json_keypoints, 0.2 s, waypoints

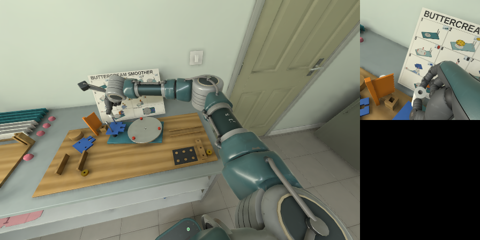R 697 58 155, 8 44 -89, 99 -13 2, 8, tips 18 30 107, 18 62 109, 6 45 62, -10 42 56, -22 42 51. Base. Head -29 46. Camera 125 -41 559, 61 -33 -72, -48 -88 0
{"arm": {"points": [688.1, 4.8, 262.8, 683.4, 59.5, 155.2, 711.0, 55.8, 155.7], "thumb": [18.5, 30.4, 106.7], "index": [18.3, 61.6, 108.6], "middle": [6.3, 44.9, 62.4], "ring": [-9.7, 42.2, 56.0], "little": [-22.0, 41.6, 50.8]}, "base": [0.0, 0.0, 0.000], "head": [-0.501, 0.801]}

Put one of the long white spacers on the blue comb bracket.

{"arm": {"points": [687.7, 4.6, 257.8, 686.9, 58.9, 150.3, 706.8, 56.3, 150.7], "thumb": [18.6, 37.9, 103.1], "index": [19.9, 52.3, 103.7], "middle": [6.3, 44.9, 62.3], "ring": [-10.2, 41.6, 56.6], "little": [-21.6, 41.6, 50.7]}, "base": [-0.1, 0.2, 0.000], "head": [-0.499, 0.801]}
